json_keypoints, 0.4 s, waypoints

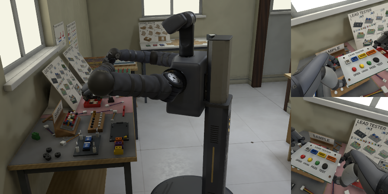R 565 23 154, -18 37 -91, 91 42 -1, 30, tips 15 16 124, 15 78 125, 6 43 74, -10 40 66, -22 39 60. L 494 183 155, 16 -39 -91, -92 -40 1, 29, tips 15 -16 124, 15 -78 125, 7 -43 74, -10 -40 66, -21 -39 59. Base. Camera -310 1315 659, 38 -86 -35, -92 -39 -4
{"right": {"points": [586.7, -22.1, 263.6, 542.8, 12.6, 154.6, 587.8, 33.2, 154.2], "thumb": [14.5, 16.0, 124.2], "index": [14.8, 77.6, 125.3], "middle": [6.0, 43.4, 74.0], "ring": [-9.5, 40.5, 65.6], "little": [-21.6, 39.1, 59.6]}, "left": {"points": [474.8, 229.4, 264.0, 471.6, 172.8, 155.4, 516.8, 192.5, 155.0], "thumb": [14.6, -16.2, 124.2], "index": [15.0, -77.7, 125.5], "middle": [6.5, -43.2, 74.2], "ring": [-9.8, -40.3, 65.8], "little": [-21.0, -39.1, 59.3]}, "base": [0.0, 0.0, 0.000]}

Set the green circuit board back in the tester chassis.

{"right": {"points": [584.6, -19.3, 265.0, 540.5, 15.7, 156.1, 585.9, 36.6, 155.9], "thumb": [20.4, 15.9, 124.4], "index": [16.2, 77.7, 125.9], "middle": [6.2, 42.7, 73.2], "ring": [-9.6, 40.6, 65.5], "little": [-21.4, 39.1, 59.7]}, "left": {"points": [474.7, 227.5, 265.2, 471.4, 170.4, 156.8, 517.5, 190.4, 156.5], "thumb": [19.7, -15.5, 124.8], "index": [15.6, -78.5, 125.3], "middle": [6.5, -43.2, 74.3], "ring": [-9.9, -40.2, 65.8], "little": [-20.7, -39.1, 59.4]}, "base": [0.0, 0.0, 0.050]}
